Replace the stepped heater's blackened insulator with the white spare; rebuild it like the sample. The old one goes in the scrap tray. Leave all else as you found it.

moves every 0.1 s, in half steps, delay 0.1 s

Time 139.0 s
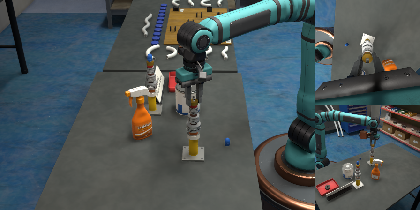C532 R519688554500600500410500455028

R502498501500592500500
R502498500498590500500
R502498502498562500500
hold
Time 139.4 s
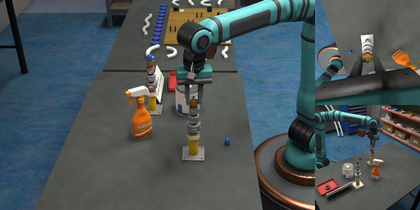C532 R519688554500600500400500501029

R500498502500510500500
hold
hold
R500498502500534500500
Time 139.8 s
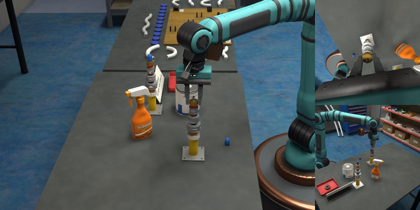C532 R519688554500600500401500514028

R500498502500562500500
R500498502500558500500
hold
R501496502498510501500
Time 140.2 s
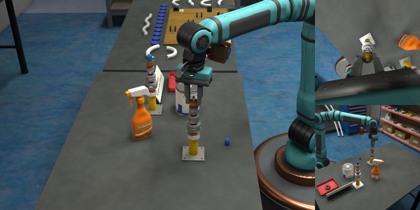C532 R519688554500600500408500540028

hold
hold
R502496504500502500522
hold
